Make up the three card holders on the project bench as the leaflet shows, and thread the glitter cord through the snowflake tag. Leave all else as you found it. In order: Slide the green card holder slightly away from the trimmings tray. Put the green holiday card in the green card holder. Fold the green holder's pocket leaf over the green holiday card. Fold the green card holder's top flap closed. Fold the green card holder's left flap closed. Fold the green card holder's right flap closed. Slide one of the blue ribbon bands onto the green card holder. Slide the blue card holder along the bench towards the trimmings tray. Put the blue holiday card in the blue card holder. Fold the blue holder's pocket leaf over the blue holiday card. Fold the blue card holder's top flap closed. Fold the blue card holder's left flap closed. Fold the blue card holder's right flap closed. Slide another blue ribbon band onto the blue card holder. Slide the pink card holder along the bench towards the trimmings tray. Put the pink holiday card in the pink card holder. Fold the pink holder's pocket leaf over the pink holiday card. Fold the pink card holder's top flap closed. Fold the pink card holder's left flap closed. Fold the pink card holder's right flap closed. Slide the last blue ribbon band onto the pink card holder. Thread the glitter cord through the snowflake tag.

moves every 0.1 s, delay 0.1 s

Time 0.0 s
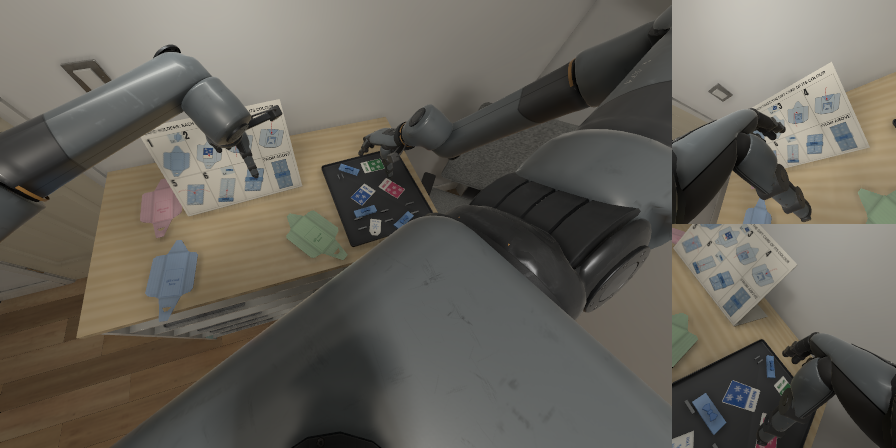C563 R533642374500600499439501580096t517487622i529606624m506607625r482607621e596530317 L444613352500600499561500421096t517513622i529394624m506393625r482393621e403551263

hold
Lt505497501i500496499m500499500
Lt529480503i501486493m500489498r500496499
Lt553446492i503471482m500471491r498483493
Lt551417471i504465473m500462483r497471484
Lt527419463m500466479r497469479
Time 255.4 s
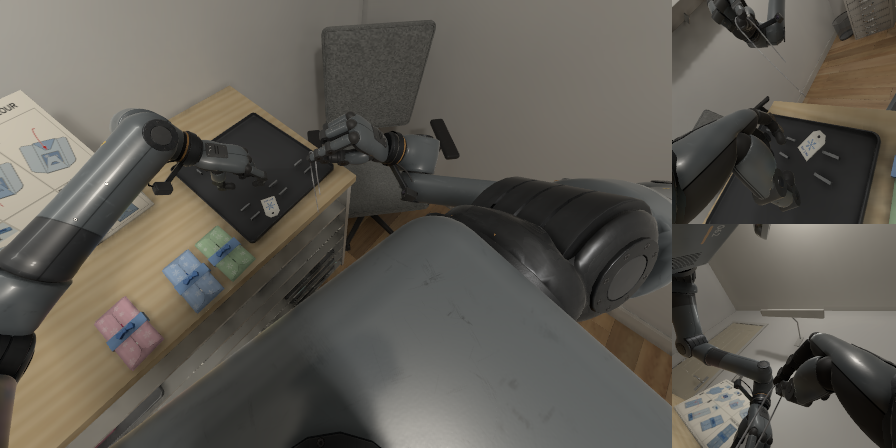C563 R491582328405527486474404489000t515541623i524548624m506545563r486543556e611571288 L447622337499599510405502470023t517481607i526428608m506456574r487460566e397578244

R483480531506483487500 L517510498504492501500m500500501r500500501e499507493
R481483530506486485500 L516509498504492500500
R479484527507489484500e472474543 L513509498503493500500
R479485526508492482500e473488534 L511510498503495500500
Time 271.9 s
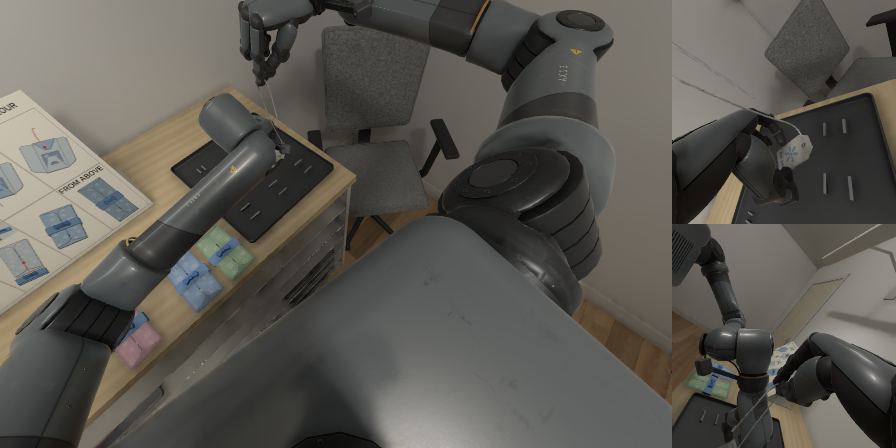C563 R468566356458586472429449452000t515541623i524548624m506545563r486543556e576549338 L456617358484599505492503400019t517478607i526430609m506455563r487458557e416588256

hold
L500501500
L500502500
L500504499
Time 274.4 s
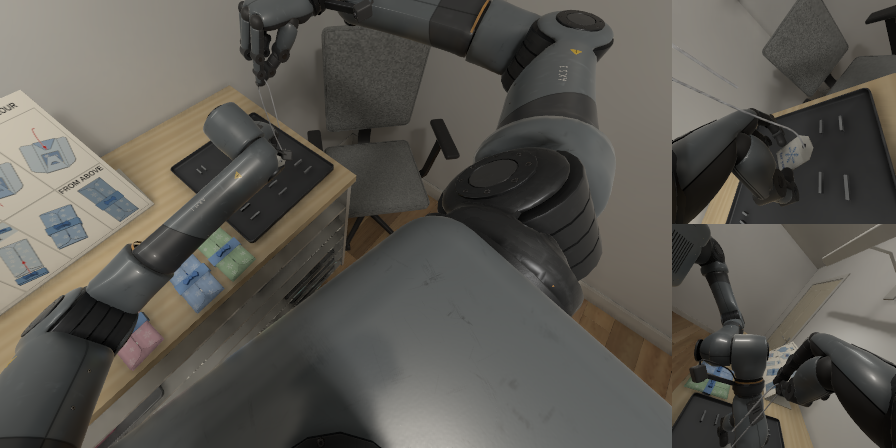C563 R468566356458586472429449452000t515541623i524548624m506545563r486543556e576549338 L457621358483599505492503400019t517479608i526431609m506455563r486457556e416589255

L499504499
L499503500
L500502500
hold
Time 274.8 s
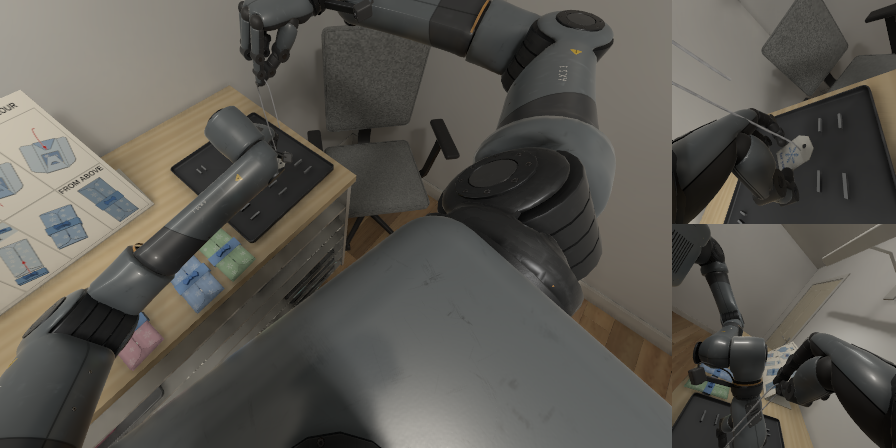C563 R468566356458586472429449452000t515541623i524548624m506545563r486543556e576549338 L456623358483599505492503400019t517479608i526431609m506455563r486457556e416590255

hold
L500500500
hold
hold
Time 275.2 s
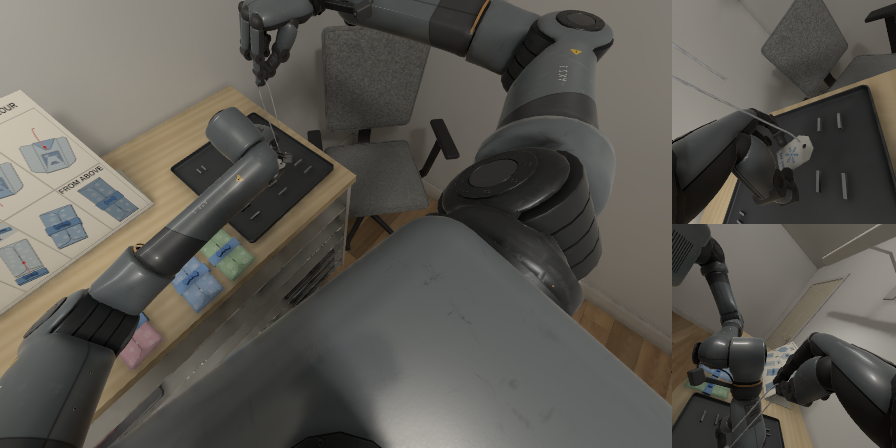C563 R468566356458586472429449452000t515541623i524548624m506545563r486543556e576549338 L456623358484599505492503400019t517479608i526431609m506455563r486457556e416590255

hold
hold
hold
hold
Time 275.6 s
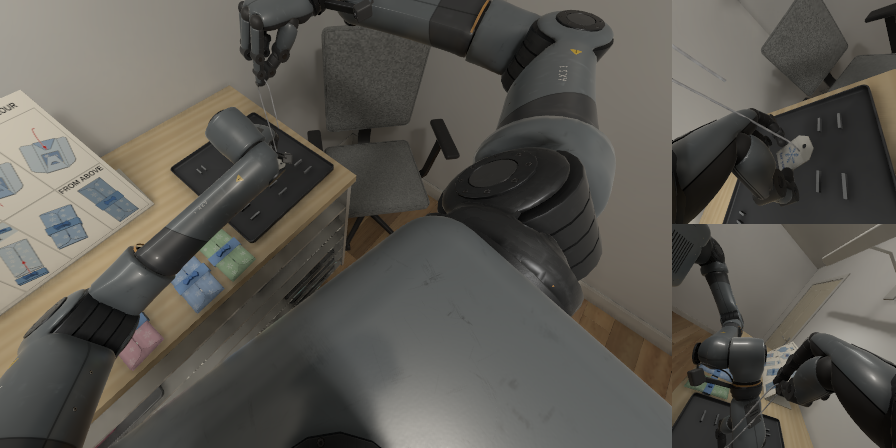C563 R468566356458586472429449452000t515541623i524548624m506545563r486543556e576549338 L456623358484599505492503400019t517479608i526431609m506455563r486457556e416590255

hold
hold
hold
hold
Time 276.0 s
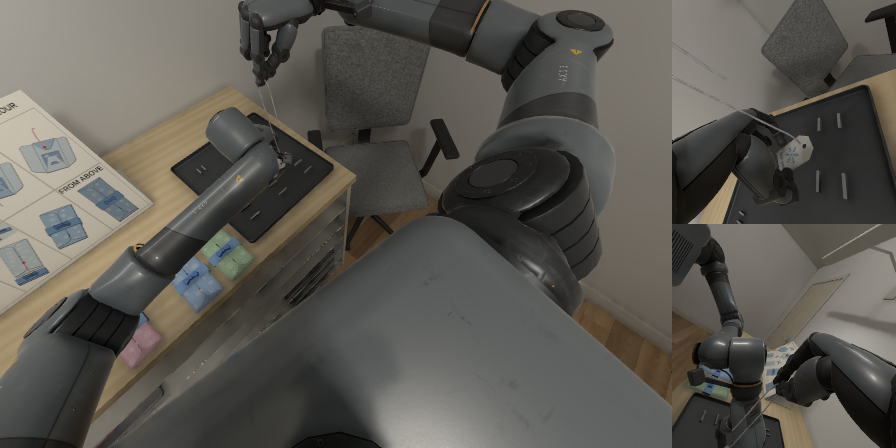C563 R468566356458586472429449452000t515541623i524548624m506545563r486543556e576549338 L456623358484599505492503400019t517479608i526431609m506455563r486457556e416590255

hold
hold
Lt500495498i500504498
hold
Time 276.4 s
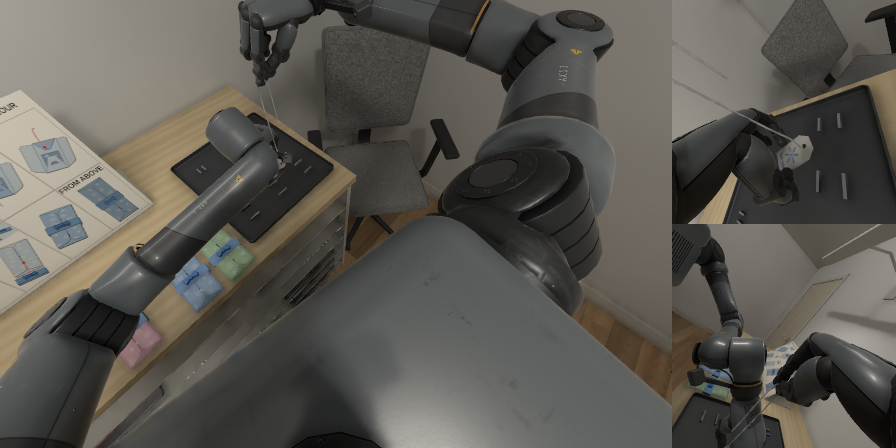C563 R468566356458586472429449452000t515541623i524548624m506545563r486543556e576549338 L456623358484599505492503400019t517479608i526431609m506455563r486457556e416590255

hold
hold
hold
hold
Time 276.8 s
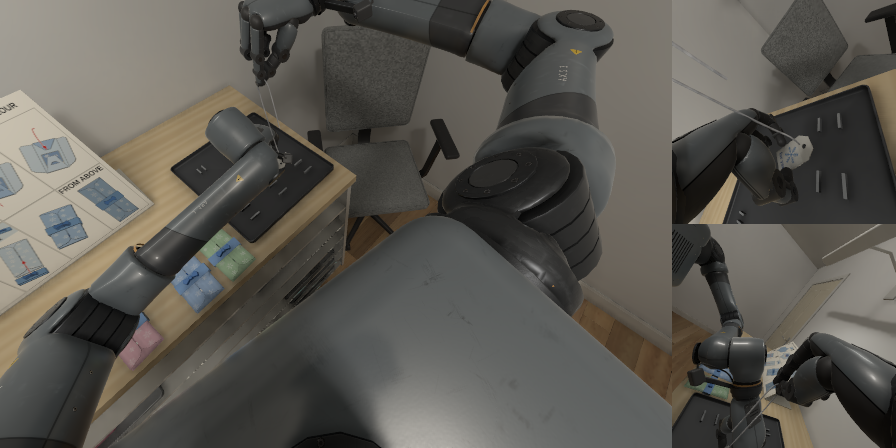C563 R468566356458586472429449452000t515541623i524548624m506545563r486543556e576549338 L456623358484599505492503400019t517478608i526431609m506455563r486457556e416590255

hold
hold
hold
hold
hold
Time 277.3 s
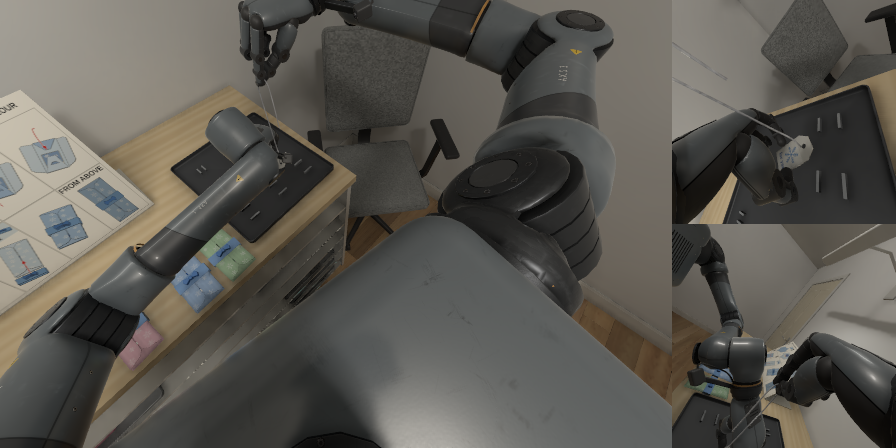C563 R468566356458586472429449452000t515541623i524548624m506545563r486543556e576549338 L456623358484599505492503400019t517478608i526431609m506455563r486457556e416590255

hold
hold
hold
hold
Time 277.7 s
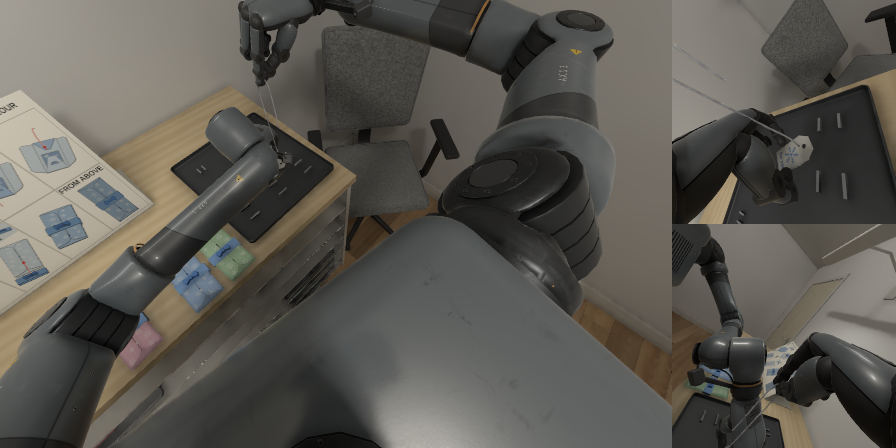C563 R468566356458586472429449452000t515541623i524548624m506545563r486543556e576549338 L456623358484599505492503400019t517478608i526431609m506455563r486457556e416590255

hold
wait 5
L499500500
L498499501
L498499501
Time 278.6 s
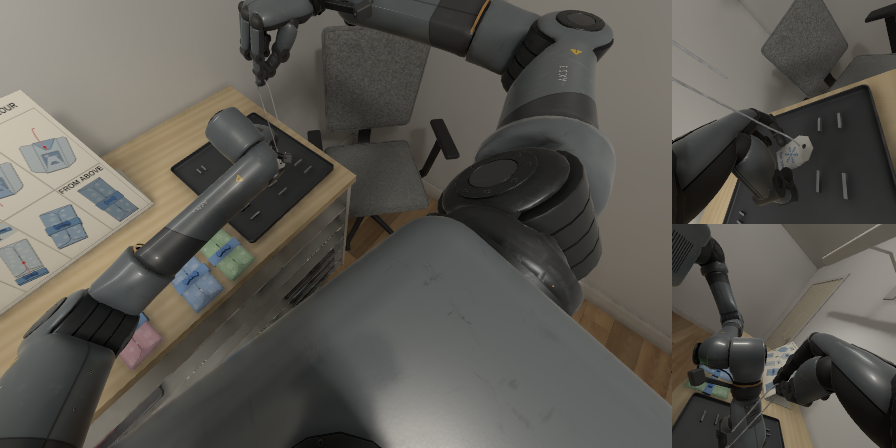C563 R468566356458586472429449452000t515541623i524548624m506545563r486543556e576549338 L456623358484599505492503400019t517478608i526431609m506455563r486457556e416590255

L498499501
L498500501
hold
L499500500
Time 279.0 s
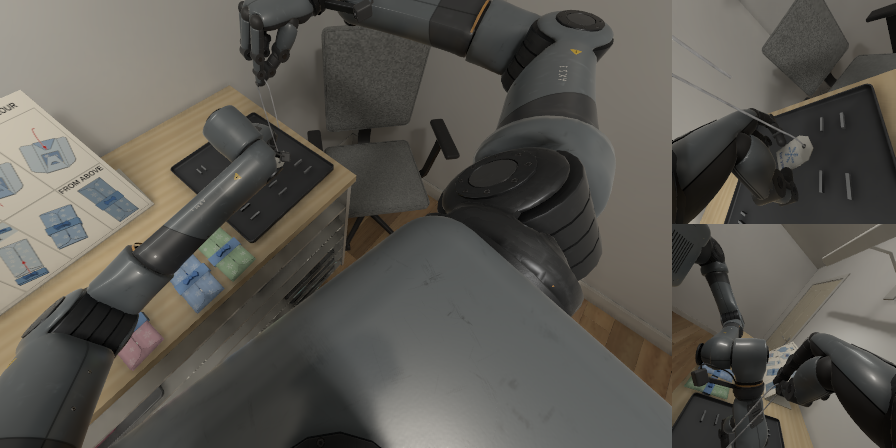C563 R468566356458586472429449452000t515541623i524548624m506545563r486543556e576549338 L455623358484599505492503400019t517478608i526431609m506455563r486457556e416590255

L500499500
L500499499
L501499498
hold
L501498499
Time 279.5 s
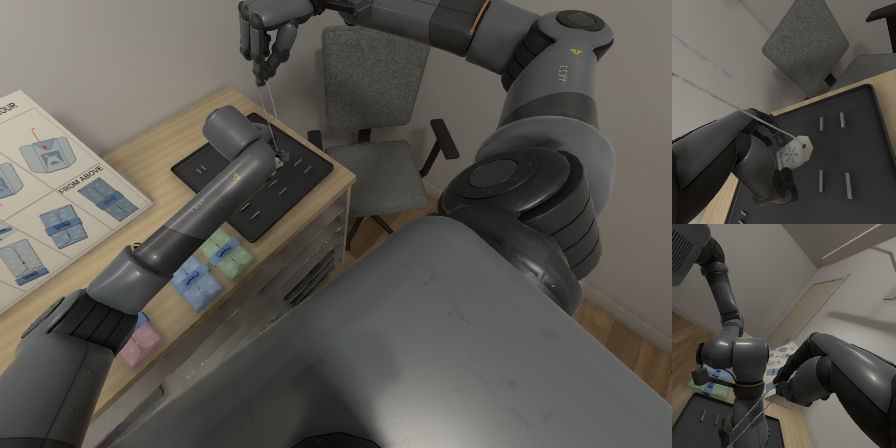C563 R468566356458586472429449452000t515541623i524548624m506545563r486543556e576549338 L455622358484599505492503400019t517478608i526431609m506455563r486457556e416590255

hold
L500498499
L500498499
L500497499
